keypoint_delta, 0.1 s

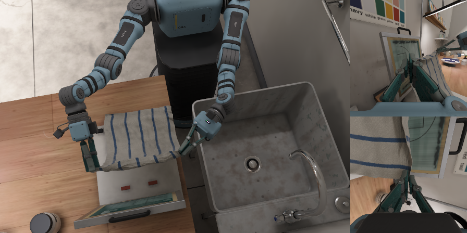R -275 975 198, 24 43 -87, 8 -90 -43, 1. L 18 978 249, -65 -11 -75, -76 0 65, 1. Camera 1276, -1 94 35, 100 1 0

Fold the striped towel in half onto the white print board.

R501477504500489493499497498 L498482500506486498500487504
